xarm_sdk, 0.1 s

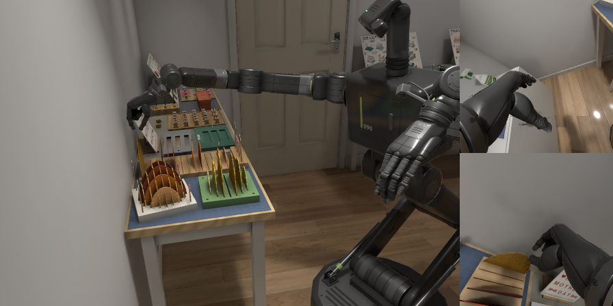R 710 -554 186, 18 -8 -98, 88 -43 20, 3, tips 15 34 124, 16 60 125, 7 44 74, -10 40 66, -21 39 60. L 384 300 230, 0 0 -100, -100 0 0, 96, tips 15 12 123, 21 -106 124, 4 -106 125, -13 -107 122, -28 -104 102. Base. Camera 1027 755 629, -43 -81 -40, -87 49 -5
right.set_servo_cartesian([710.1, -554.2, 186.1, 168.7, -0.4, 64.2])
right.set_gripper_position(28)
right.move_thumb(15.1, 33.8, 123.9)
right.move_index(15.9, 59.9, 125.4)
right.move_middle(6.6, 44.1, 73.9)
right.move_ring(-10.0, 39.9, 66.1)
right.move_little(-21.2, 38.8, 60.0)
left.set_servo_cartesian([384.4, 300.4, 230.2, 179.9, 0.1, -89.9])
left.set_gripper_position(850)
left.move_thumb(15.1, 12.0, 123.1)
left.move_index(21.1, -105.7, 124.2)
left.move_middle(4.0, -106.2, 125.3)
left.move_ring(-12.5, -106.9, 121.6)
left.move_little(-28.1, -104.4, 102.2)
base.move(0.0, 0.0, 0.0)

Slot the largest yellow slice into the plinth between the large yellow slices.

right.set_servo_cartesian([712.8, -556.3, 171.6, 168.3, -0.2, 64.1])
right.set_gripper_position(31)
right.move_thumb(15.1, 33.5, 123.9)
right.move_index(15.5, 59.7, 125.4)
right.move_middle(6.6, 44.6, 73.4)
right.move_ring(-10.1, 40.1, 65.7)
right.move_little(-20.9, 38.7, 59.9)
left.set_servo_cartesian([384.1, 300.6, 230.3, 179.9, 0.0, -89.9])
